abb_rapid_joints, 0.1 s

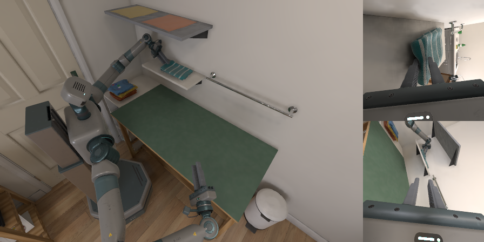R joints 108 105 -103 93 -3 76 -146, 432 -526 270, 43 90 3, 44 -24 86, 26. L joints 94 46 -56 58 -58 90 -141, 740 317 343, 23 -81 -53, 15 -51 85, 28. Torso joints 536. Base. Camera 159 -801 995, 38 57 -73, 84 -54 2
T_ROB_R: MoveAbsJ [107.9,105.0,-103.1,93.5,-3.3,75.8,-145.8], vmax, fine, tool0;
T_ROB_R: g_MoveTo 25.9;
T_ROB_L: MoveAbsJ [94.1,46.4,-56.3,57.7,-57.7,90.2,-141.4], vmax, fine, tool0;
T_ROB_L: g_MoveTo 27.6;
Set_torso [536.2];
Set_base [0.0,0.0,0.0];

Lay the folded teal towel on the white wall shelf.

T_ROB_L: MoveAbsJ [94.3,46.5,-56.2,57.4,-57.7,90.5,-141.6], vmax, fine, tool0;
Set_base [0.0,0.2,0.0];
